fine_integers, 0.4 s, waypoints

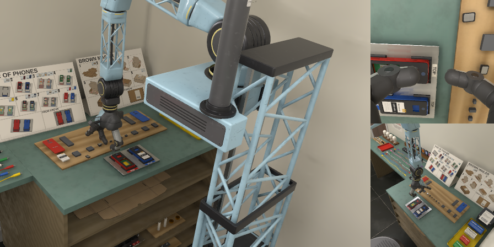R 598 22 73, -2 0 -100, 100 -4 -2, 32, tips 0 -29 158, 30 122 160, 0 27 160, -30 124 157. Camera -554 894 1022, 57 -67 -49, -70 -70 13
59793,2233,7271,-22534,-21689,273,3231,0,-2872,15791,3034,12180,15960,0,2689,16030,-3034,12403,15735

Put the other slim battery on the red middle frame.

65012,10977,6903,-11470,-29238,282,3308,0,-2897,15835,3034,12576,15566,0,2698,16021,-3034,12430,15711
